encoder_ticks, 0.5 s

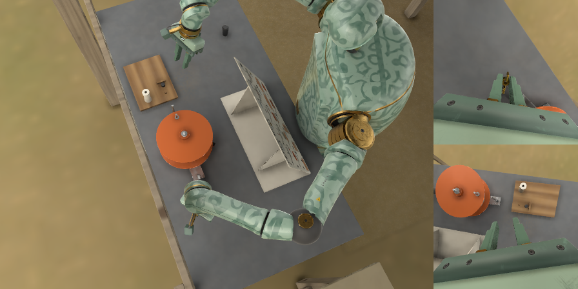R joints 114 20 -89 76 -111 95 -17, 599 -46 252, 24 24 -94, 71 -70 0, 31. L joints 114 63 -113 87 -113 97 52, 516 433 100, 0 1 -100, 86 -51 0, 15. Torso joints 292. Base. Camera 478 647 1276, -1 -36 -93, -100 -3 2
3342,2274,1034,2915,785,3129,1859,31,3344,2768,761,3035,765,3149,2636,15,292,0,0,2048

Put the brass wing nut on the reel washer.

3342,2274,1034,2915,785,3129,1859,31,3405,2653,769,3125,803,3188,2579,0,292,0,0,2048
